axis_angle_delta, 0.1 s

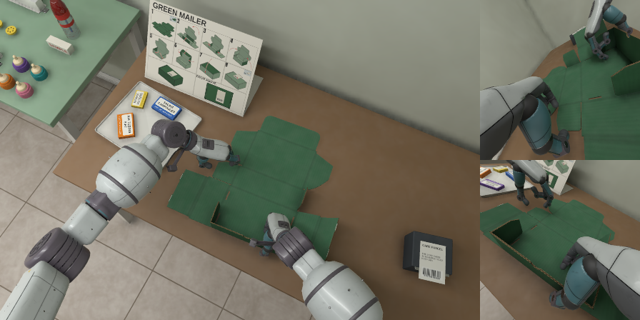R 605 -79 33, -29 16 -94, 95 18 -26, 37, tips 21 18 153, 21 98 154, 8 54 93. L 792 154 32, 5 -13 -99, -41 90 -14, 37, tips 23 -19 142, 22 -98 144, 9 -54 93. Base. Camera 340 -93 1260, 37 14 -92, 37 -93 0

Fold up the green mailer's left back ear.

right position: -0.1 -0.2 -1.7; rotation: -0.15 0.99 0.05 2.7; gripper: 5.0; thumb: -0.1 0.1 0.1; index: -0.1 2.7 -0.2; middle: 0.0 0.0 0.0
left position: 0.4 -0.1 -2.0; rotation: -0.88 -0.08 0.46 0.6; gripper: 3.6; thumb: 0.0 0.0 0.0; index: 0.0 0.0 0.0; middle: 0.0 0.0 0.0
base: 0.0 0.0 0.0
